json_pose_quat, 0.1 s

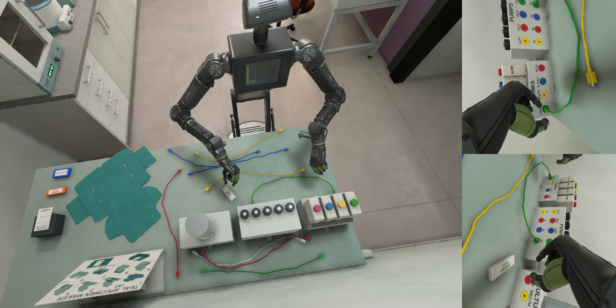R 530 -237 111, 64 -30 -70, 42 91 1, 14, tips 15 26 124, 15 67 126, 7 43 74, -10 40 66, -22 39 60. L 537 241 110, 47 53 -71, -74 67 1, 14, tips 16 -27 124, 15 -67 126, 7 -43 74, -10 -40 66, -22 -39 59. Base. Camera 867 -200 1175, -42 -1 -91, 14 99 -7
{"right": {"position": [0.530, -0.237, 0.111], "rotation": [0.376, 0.202, 0.901, -0.080], "gripper": 0.014, "thumb": [0.015, 0.026, 0.124], "index": [0.015, 0.067, 0.126], "middle": [0.007, 0.043, 0.074], "ring": [-0.010, 0.040, 0.066], "little": [-0.022, 0.039, 0.060]}, "left": {"position": [0.537, 0.241, 0.110], "rotation": [0.348, -0.371, 0.846, 0.159], "gripper": 0.014, "thumb": [0.016, -0.027, 0.124], "index": [0.015, -0.067, 0.126], "middle": [0.007, -0.043, 0.074], "ring": [-0.010, -0.040, 0.066], "little": [-0.022, -0.039, 0.059]}, "base": [0.000, 0.000, 0.000]}

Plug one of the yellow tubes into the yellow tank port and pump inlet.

{"right": {"position": [0.522, -0.264, 0.110], "rotation": [0.370, 0.241, 0.892, -0.098], "thumb": [0.014, 0.027, 0.124], "middle": [0.006, 0.043, 0.074], "little": [-0.021, 0.039, 0.060]}, "left": {"position": [0.522, 0.224, 0.111], "rotation": [0.338, -0.439, 0.811, 0.189], "middle": [0.007, -0.043, 0.073]}}
